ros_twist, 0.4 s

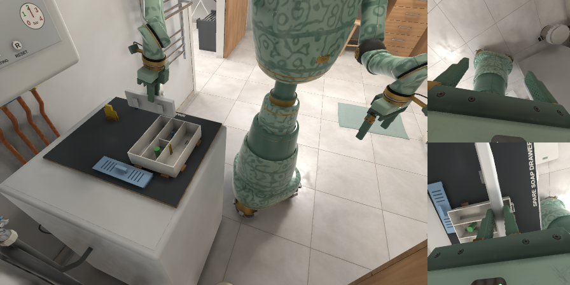R -2 -597 173, -16 -16 -97, -68 73 -1, 19. L 411 17 110, 0 0 -100, 0 -100 0, 110. Base. Camera 671 -696 608, -63 31 -71, 44 90 0

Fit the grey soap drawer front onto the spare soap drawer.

right_twist: {linear: {x: 0.051, y: 0.200, z: -0.026}, angular: {x: 0.00, y: 0.00, z: 0.00}}
right_gripper: {position: 0.000}
left_twist: {linear: {x: 0.000, y: 0.000, z: 0.000}, angular: {x: 0.00, y: 0.00, z: 0.00}}
left_gripper: {position: 0.110}
cmd_vel: {linear: {x: 0.000, y: 0.000}, angular: {z: 0.000}}
